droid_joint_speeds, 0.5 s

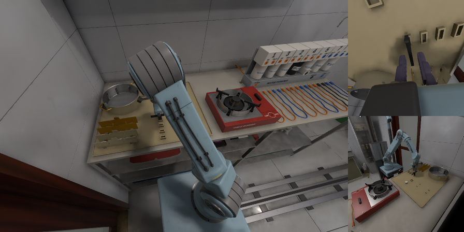R joints -41 35 -31 107 11 52 74, 521 155 91, 0 0 -100, -100 1 0, 23. Torso joints 465. Base. Head -12 51. Camera 15 169 648, 62 -13 -77, -21 -98 0

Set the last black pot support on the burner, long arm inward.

[0.04, 0.08, 0.06, 0.06, 0.12, -0.16, -0.03, 0.69, 0.000, 0.000, 0.000, 0.000, 0.00, 0.00]
